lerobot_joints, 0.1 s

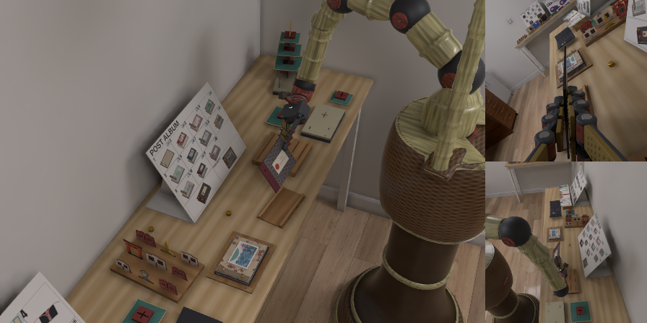R joints 5 58 25 84 63 79 46, 496 203 146, -31 91 -29, 83 11 -54, 2. Torso joints 412. Base. Camera -338 1459 1447, 46 -57 -67, -79 -62 -1
{"j1.pos": 5.1, "j2.pos": 58.5, "j3.pos": 25.2, "j4.pos": 83.8, "j5.pos": 63.3, "j6.pos": 78.7, "j7.pos": 45.8, "grip.pos": 2, "t1.pos": 411.9, "forward.pos": 0.0, "left.pos": 0.0, "turn_left.pos": 0.0}

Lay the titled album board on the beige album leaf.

{"j1.pos": -1.5, "j2.pos": 58.4, "j3.pos": 25.0, "j4.pos": 85.4, "j5.pos": 68.0, "j6.pos": 77.1, "j7.pos": 57.3, "grip.pos": 0, "t1.pos": 411.9, "forward.pos": 0.0, "left.pos": 0.0, "turn_left.pos": 0.0}
